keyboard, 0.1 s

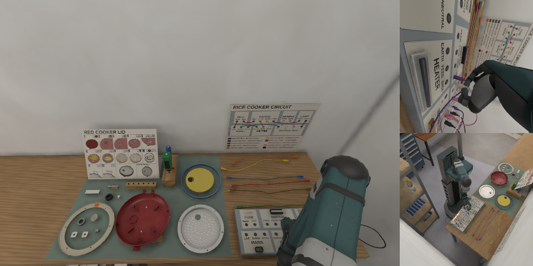R 437 864 333, 80 57 18, -22 0 98, 0, tips 18 35 107, 19 55 109, 7 45 62. Base. Camera 940, 0 66 75, 100 0 0

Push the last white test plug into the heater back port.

> f3 i1 q1 l2 x1
